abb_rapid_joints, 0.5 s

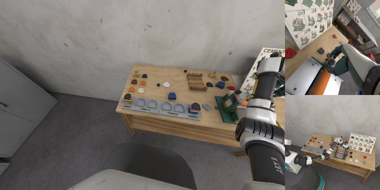R joints 56 32 61 -12 -97 57, 543 -596 159, 1 1 -100, 12 -99 -1, 37, tips 14 21 124, 24 73 126, 6 73 125, -10 39 63, -22 40 56. Torso joints 288. Base. Camera 108 10 578, 59 13 -80, 19 -98 -2
MoveAbsJ [55.9,31.8,61.2,-12.1,-97.1,57.3], vmax, fine, tool0;
g_MoveTo 36.8;
Set_thumb [14.4,21.0,124.5];
Set_index [23.7,72.6,125.6];
Set_middle [6.1,73.0,125.0];
Set_ring [-10.0,39.2,63.0];
Set_little [-21.6,39.8,56.3];
Set_torso [287.7];
Set_base [0.0,0.0,0.0];

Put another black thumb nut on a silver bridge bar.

MoveAbsJ [57.7,30.0,62.9,-10.6,-95.0,48.4], vmax, fine, tool0;
g_MoveTo 36.4;
Set_thumb [14.7,21.3,124.8];
Set_index [23.6,72.1,125.8];
Set_middle [6.2,72.8,125.1];
Set_ring [-10.0,40.1,65.0];
Set_little [-21.7,39.7,59.4];
Set_base [-0.2,0.0,0.0];
